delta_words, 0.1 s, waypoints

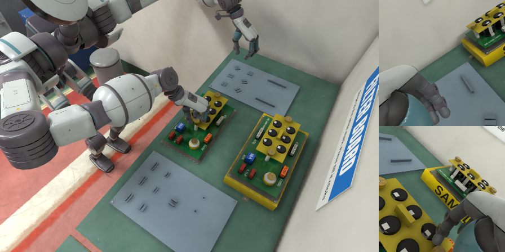R 42 824 629, 3 100 -1, 98 -3 -20, 12, tips 11 35 153, 35 79 155, 9 56 83. L 267 746 974, 1 100 -1, -84 1 54, 29, tips 22 -33 153, 34 -82 155, 9 -83 154. Base. Camera 1721, 1 81 58, 100 -2 0

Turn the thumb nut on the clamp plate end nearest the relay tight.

R up 1 tipaway 0 close 12t495510500i505491500m500500500 L left 1 up 1 open 1t500500500i500500500m500500500 B500500500
